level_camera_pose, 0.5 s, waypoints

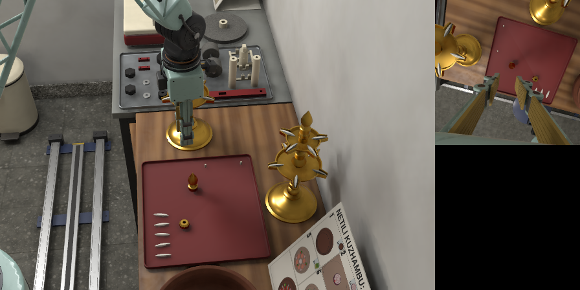R -69 1044 1012, 0 100 1, 24 1 -97, 41. Camera 1283, 1 74 68, 100 -2 0
R483761503500600501524501403041

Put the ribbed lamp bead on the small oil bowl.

R483799469500600500524500403041
